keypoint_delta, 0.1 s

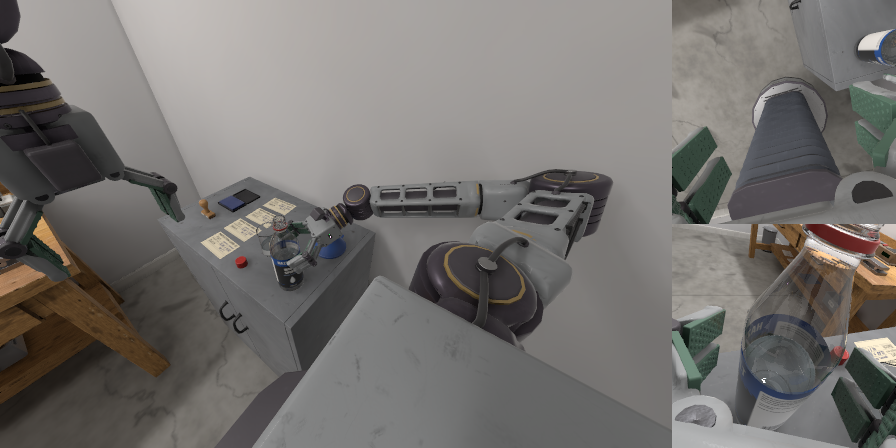R -128 438 411, -82 43 -37, -41 0 91, 104. L -275 202 213, 0 100 0, 59 0 81, 112. Camera 568, 0 64 77, 100 0 0

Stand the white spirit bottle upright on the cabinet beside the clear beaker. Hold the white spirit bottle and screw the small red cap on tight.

R522484512503499493497500505 L500500500501500500501500500
